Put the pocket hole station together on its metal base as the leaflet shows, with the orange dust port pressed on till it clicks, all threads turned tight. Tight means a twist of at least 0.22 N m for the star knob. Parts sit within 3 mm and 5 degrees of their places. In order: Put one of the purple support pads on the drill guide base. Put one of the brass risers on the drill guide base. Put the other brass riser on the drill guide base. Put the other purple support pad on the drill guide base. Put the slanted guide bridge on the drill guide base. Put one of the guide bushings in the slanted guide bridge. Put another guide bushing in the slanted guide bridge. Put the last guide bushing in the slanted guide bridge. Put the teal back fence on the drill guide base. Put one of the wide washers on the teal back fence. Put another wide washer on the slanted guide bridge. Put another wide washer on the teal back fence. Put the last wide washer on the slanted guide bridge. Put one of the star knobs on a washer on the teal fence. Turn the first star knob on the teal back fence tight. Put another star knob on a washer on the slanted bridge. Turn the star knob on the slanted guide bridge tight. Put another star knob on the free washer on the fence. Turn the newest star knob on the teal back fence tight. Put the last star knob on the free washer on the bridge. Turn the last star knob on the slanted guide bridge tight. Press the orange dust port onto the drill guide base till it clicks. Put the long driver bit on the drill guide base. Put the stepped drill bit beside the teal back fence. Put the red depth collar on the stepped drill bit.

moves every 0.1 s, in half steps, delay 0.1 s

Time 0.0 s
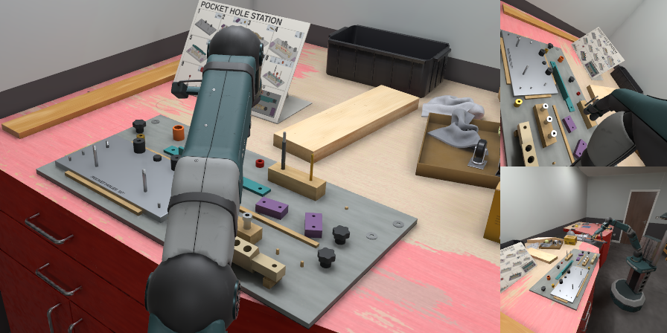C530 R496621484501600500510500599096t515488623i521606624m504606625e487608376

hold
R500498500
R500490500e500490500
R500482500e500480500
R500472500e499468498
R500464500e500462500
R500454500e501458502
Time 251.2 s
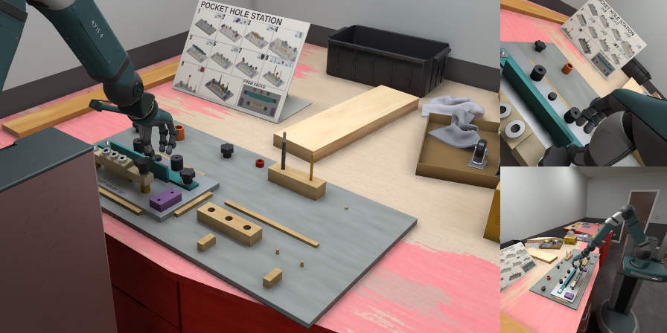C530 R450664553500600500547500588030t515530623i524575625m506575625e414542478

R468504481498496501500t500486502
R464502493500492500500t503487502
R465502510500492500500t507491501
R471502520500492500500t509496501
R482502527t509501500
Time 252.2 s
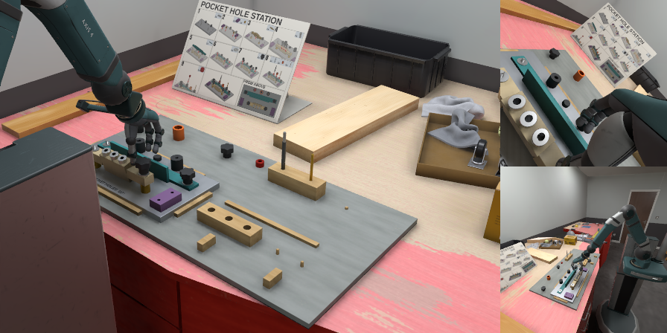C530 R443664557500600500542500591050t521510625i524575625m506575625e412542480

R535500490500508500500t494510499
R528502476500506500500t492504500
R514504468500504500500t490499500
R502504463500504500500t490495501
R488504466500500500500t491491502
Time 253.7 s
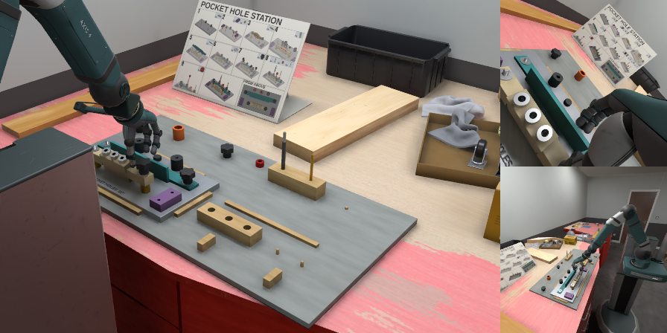C530 R442665556500600500541500591052t518509625i524575625m506575625e412542479

R535500505500506500500t497513499
R534502488500508500500t494510499
R528502476500506500500t492504500
R514502468500504500500t490499500
R502504463500504500500t490495501
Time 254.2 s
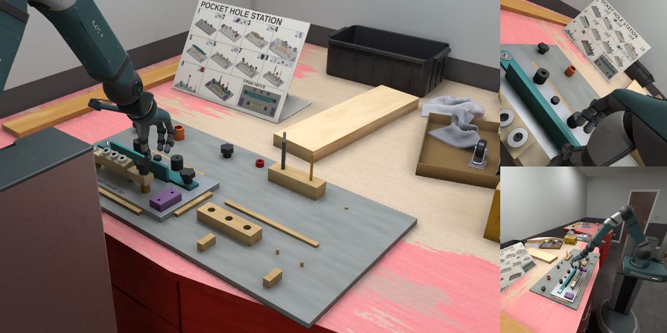C530 R449664556500600500546500589033t522527623i524575625m506575625e414543480

R488504466t491491501
R479504469500498500500t494488502
R468504481499494498500t499486502
R464504493498492501500t503486502
R465502508498492501500t507489501
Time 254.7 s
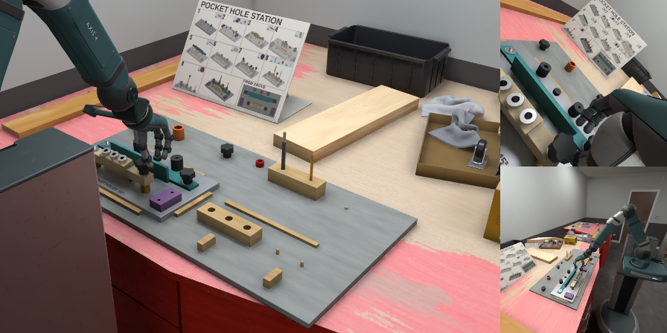C530 R447665550500600500546499589037t506523623i524575625m506575625e413541476

R471502520500494500500t510494501
R483500529500494500500t510499500
R496500533t509504500
R510500530t506508500
R517500526500502500500t502509500
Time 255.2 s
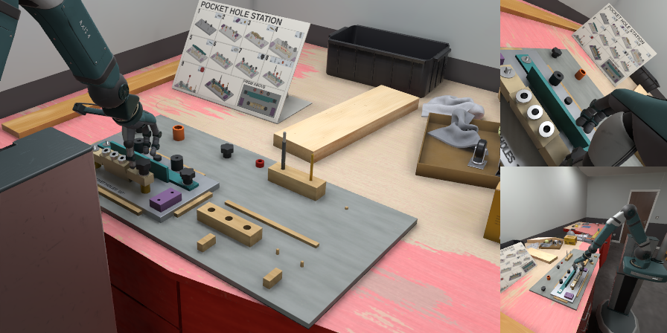C530 R441665554500600500541500591051t517510624i524575625m506575625e411541479

R512496523t499511500
R503496522502498499500t496513499
R498498513t494513499
R497500503t496505499
Rt497499500
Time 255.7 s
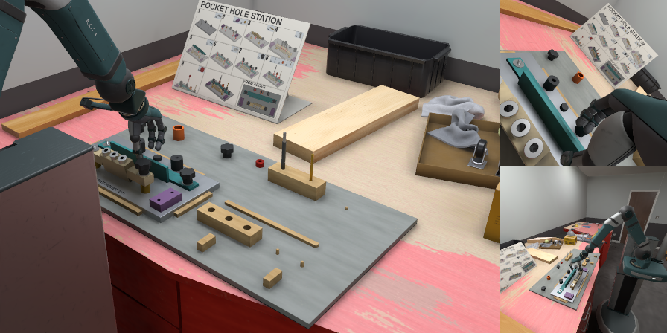C530 R443665560500600500541500591040t518520624i524575625m506575625e412543481

hold
R498498501t499496500i499501500m500501500
R499486496499496496500
R496474489499486490500t500498500
R493478468495466474500i500501500
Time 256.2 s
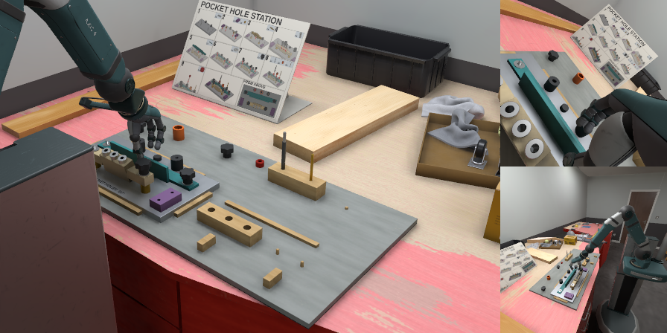C530 R443663560501600500540500592042t515518624i524576625m506576625e412543481

R489490451492448458500
R488502445491440450500
R489508449493446454500
R493522467494466470500
R497530486497486486500
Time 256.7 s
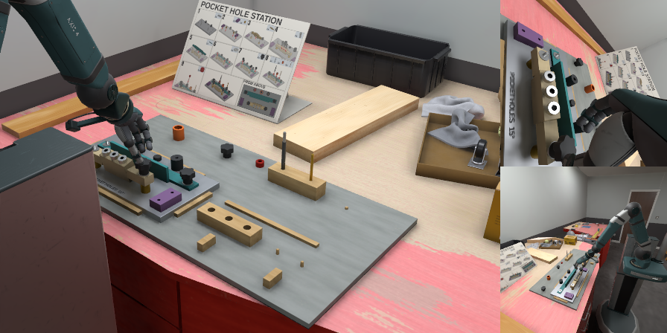C530 R442661549534594502499498600044t515518624i524576625m506576625e408538473

R501524497
hold
hold
hold
Rt500505500i500496500m500495500
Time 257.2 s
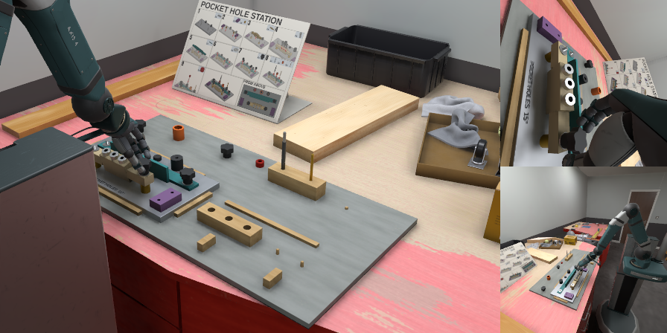C530 R442665547539592503493500600044t515518624i524576625m506576625e409539476

hold
Ri500496500
Rt500504500i500496500m500495500
Ri500496500m500495500
Rt500503500i500496500
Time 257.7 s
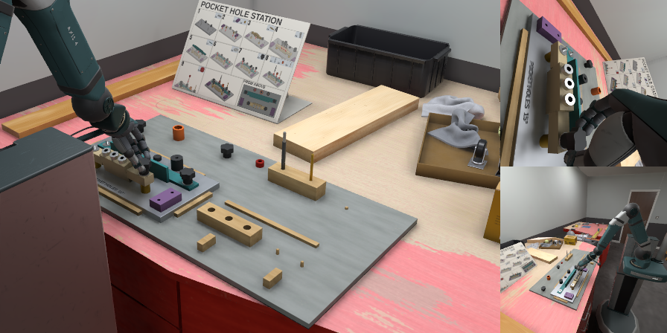C530 R442665547539592503493500600033t515523624i524571625m506570625e409539476

Rt500500501i500496500m501500500
Rt500498500i500496500
Ri500496500
Rt500504499i500499500m500497499
Rt501512498i499497499m499494498
R499502498t501519496i499493498m499491497
Rt502520494i499491497m499490496
Rt502515496i499493498m500492497
Ri499492498
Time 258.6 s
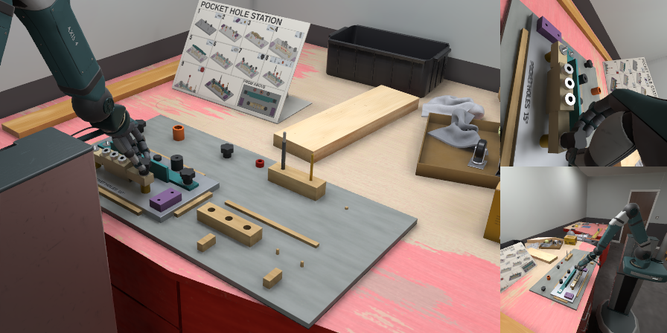C530 R442665547539592503493500600026t515526624i524566625m506568625e409539476

Rt502517496i499491498m500491498
Rt503520495i499490498m500490497
R500500500499502503500t503522494i499489497m500489496
R500500500499512511500m500489496
R503500501499524522500t503522493
R503498501501532527500
R504498501502536529500
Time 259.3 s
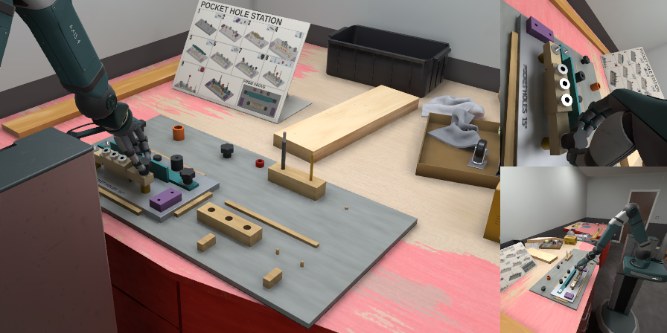C530 R442665547530595499504500600025t513526624i524566625m506567625e410539476

R504498501506540530500
R506498500506540530500
R506498498507540527500t508522493
R506500498509540526500
R506500498513542525500
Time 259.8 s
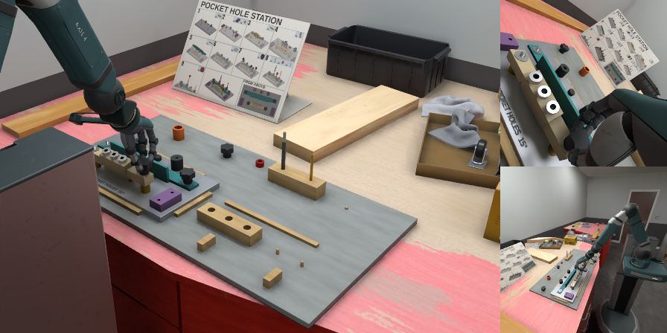C530 R442665547505600498537500593025t511527624i525566625m506567625e411539475

R505500496515542525500
R503500497517542524500
R503500497517540524500t509521493i497488496
R502500495519540523500
R502500495520538523500t511521494
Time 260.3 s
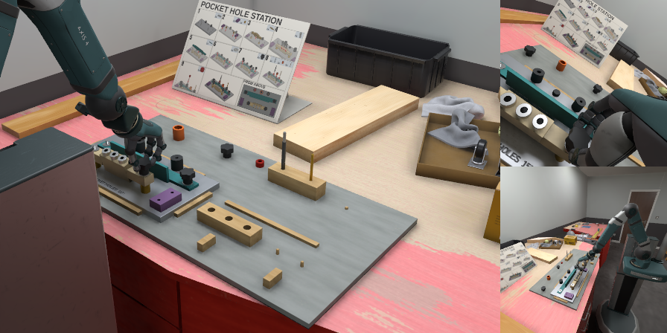C530 R442665547485598513567500574024t511528623i525566625m506567625e412539475

R502500495522536520500
R502500495520530516500
R501500496514518510500
hold
R500500500t512521494
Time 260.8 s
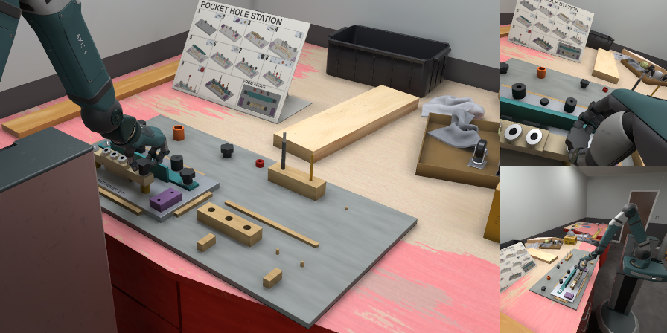C530 R443665546478592532582500557024t511528623i524567625m506567625e413540475

hold
Rt510516496i498490497m500492498
Rt503506499i499497499m500497499
Rt500499500i500501500m500501500
Rt500497500i500503500m500503500
Rt501495500i500505500m500505500
Rt503490500i499509499m500510500
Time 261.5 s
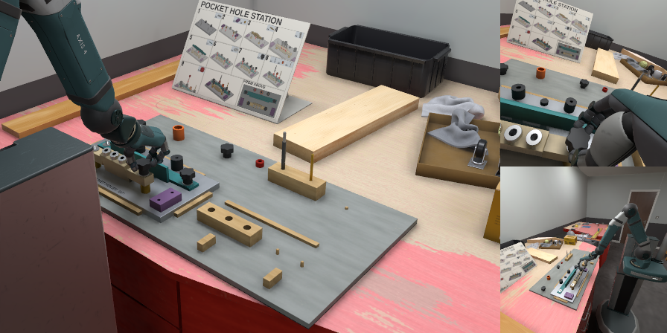C530 R443665546478592532582500557028t510526624i525569626m506569625e413540475

Rt504491501i499508500
Rt503495501i500504500m500504501
Ri500501500
Rt501501500
Rm500499500
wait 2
R499498503489486493500
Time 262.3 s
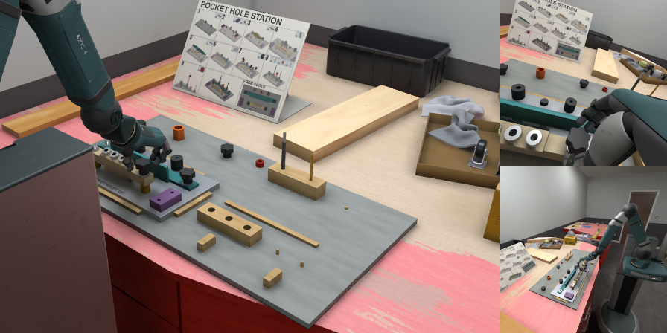C530 R443665546478592532583500556045t515517624i524577625m506577626e413540475

R498498505480470484500
R498498507474456475500
R496498506473450471500
R494498506474446469500
R494498506478444467500
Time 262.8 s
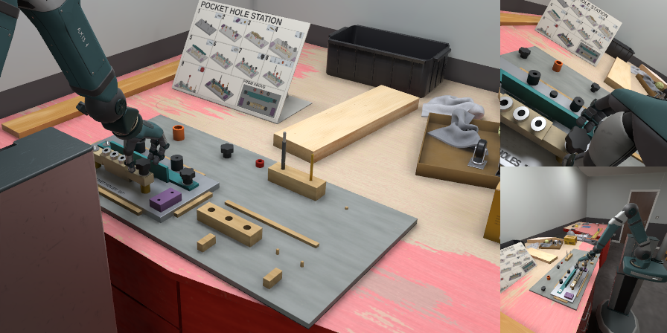C530 R443665547487599511564499577044t515517624i524577625m506577625e412539475

R493500504481444464500
R492500503485444463500
R492500501489444462500
R491500499493446460500
R491502499496454463500
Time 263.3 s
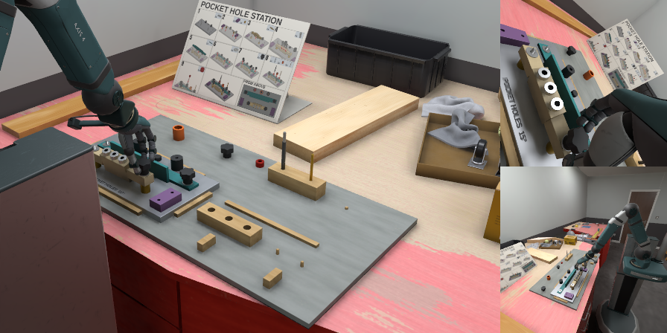C530 R442665547518598497519500598044t515517624i524577625m506577625e410539475

R493502498498464471500
R496502499500478481500
hold
hold
hold
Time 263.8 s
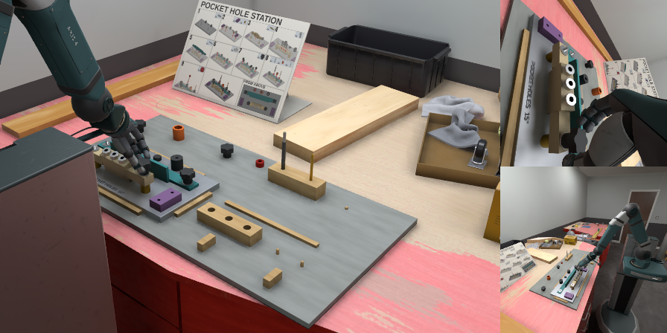C530 R442665547539592503492500600044t515517624i524577625m506577625e409539476

Rt501505500i500495500m500495500
hold
Rm500495500
Rt500504500i500496500m500495500
Rt500504500i500496500m500495500
Rt500504500i500496500m500495500
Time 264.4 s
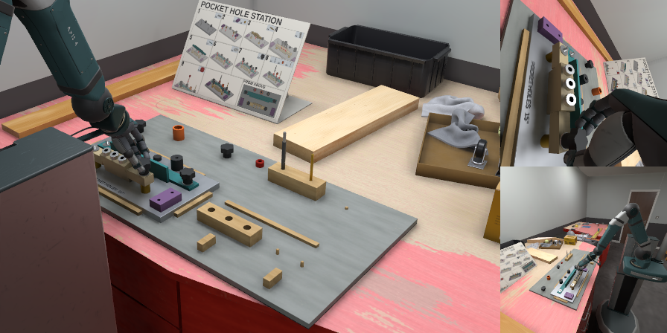C530 R442665547539592503493500600033t515523624i524571625m506570625e409539476

Rt500501500i500496500m500495500
Rt500499500i500496500m500500499
Ri500496500m500500499
Rt500510498i499498499m500495498
Rt501518495i499495498m500490497
Rt501518496i499493498
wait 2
R503498501499512511500
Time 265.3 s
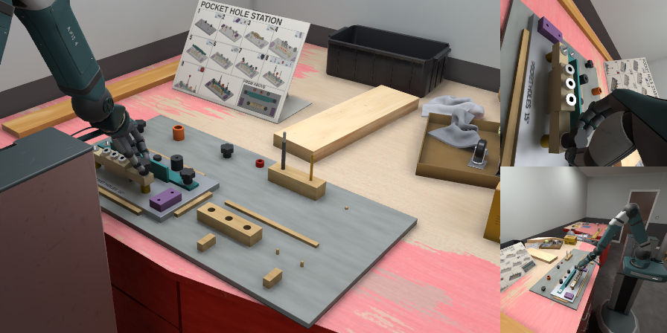C530 R442665547539592503493500600026t516526624i524566625m506567625e409539476

R503498501499526522500t500516496i499492498m499490497
R505498502502534529500t501515496i499493498
R507498502503538528500t502517495i498492498m499489496
R506498500505538528500t504520494m500488496
R508498499507540527500t505522493i498491497m500487495
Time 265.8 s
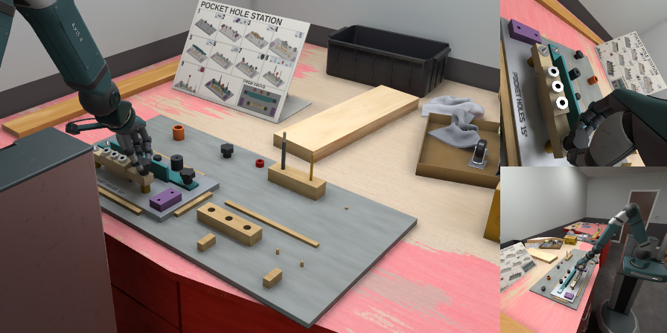C530 R442665547520598497517500599024t513527624i524565625m506567625e410539476

R509498497507542527500
R509498497509542526500t508522493
R509498495511542526500
R510500492515542525500
R510500492517542524500t510521493
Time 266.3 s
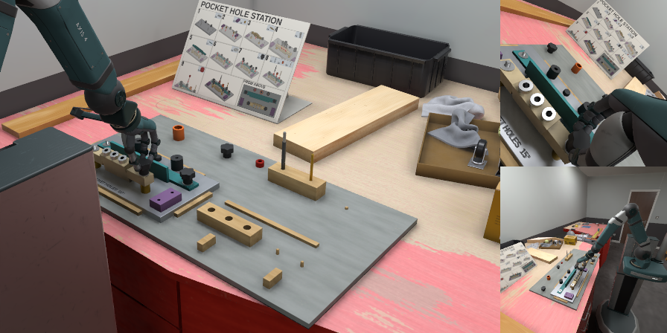C530 R442665547496600502550500587023t511528624i524563625m507567625e411539475

R509500490517542524500
R508502491519540523500
R509502489520540523500t511521494m498485495
R509502489522536520500
R506502487520532516500t512520494
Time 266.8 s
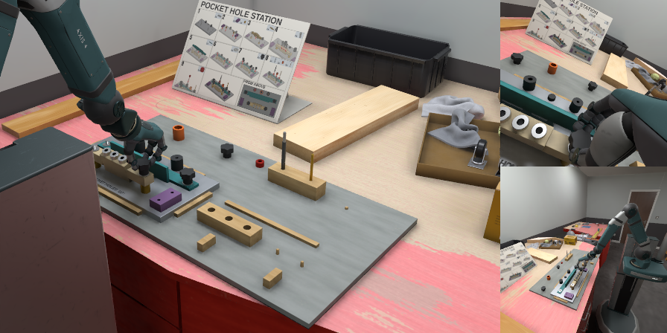C530 R442665547481595523576500565023t511528623i525564625m507568625e412539475

R507502489512520511500
hold
R506500492501504502500t513520494
hold
Rt510516496i498494498m499488496
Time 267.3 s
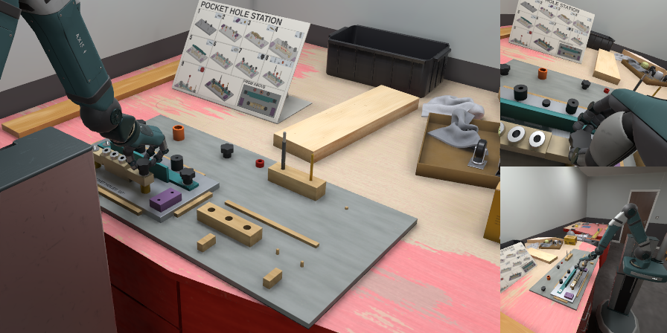C530 R442665547478592532582500557024t512528623i525564625m506569625e413540475

Rt503505499i499498499m500496499
Rt499499500i500501500m500501500
Rt499497500i500503500m500503500
R506500492t500495500i500505500m500504500
Rt502491500i499509500m500507500
Rt503493501i499508500m500505500
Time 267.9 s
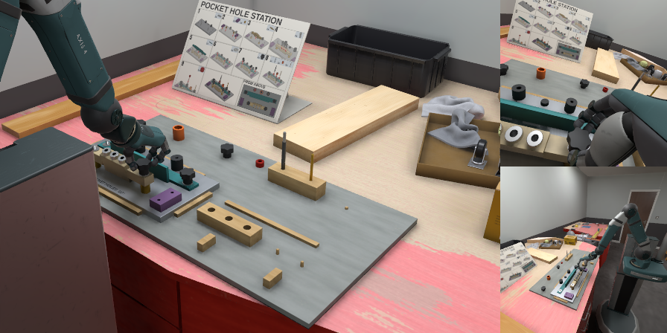C530 R443665546478592532583500556032t511524624i525569625m507573625e413540475

Rt503496501i499505500m500501500
Ri499501500
hold
hold
R500478500t501498500i500502500m500502500
R499462509499498498500
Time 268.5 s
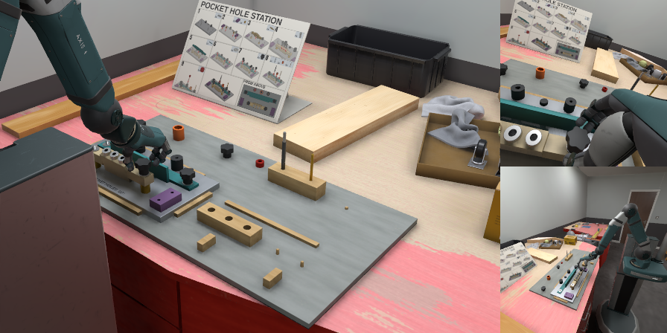C530 R443665546478592532583500556042t514519625i524575625m507575625e413540475

R490468546496486495500
R481492587492474490500m500501500
R478510613490468489500
R477516618489468487500
R474514615491468486500
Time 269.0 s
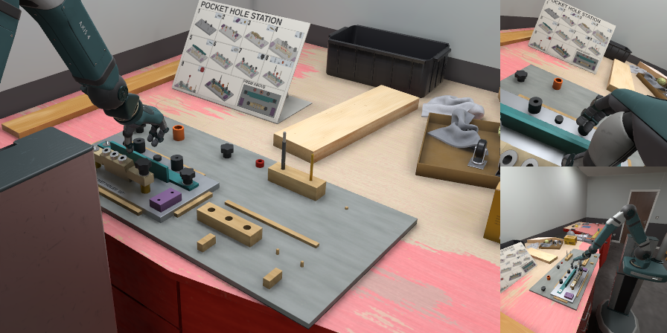C530 R440662563479595523572499570046t515517625i524577625m507577625e411541478

R472516615491468486500
R472518617493470486500
R473518619494470487500
R472518617494470487500
R474518615493470486500
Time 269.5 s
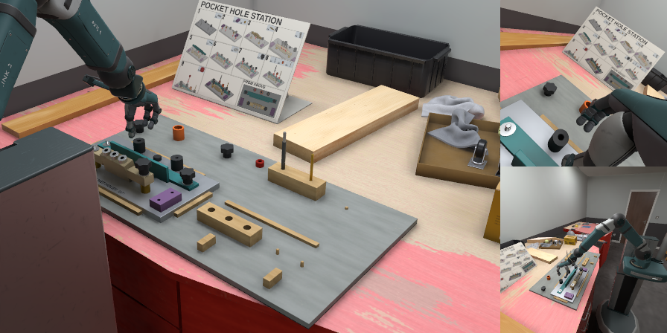C530 R434666592486598510549499587046t515517625i524577625m507577625e411554496

R474518615495472487500
R474520615495472487500
R475522612495474487500
R476526603495476487500
R480526579497482491500
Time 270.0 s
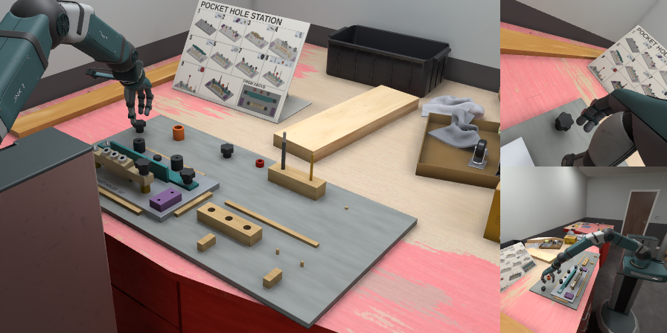C530 R428671621496600501527500596046t515517625i524577625m507577625e409577512

R486524551500488494500
R494514525
R499506509
hold
hold
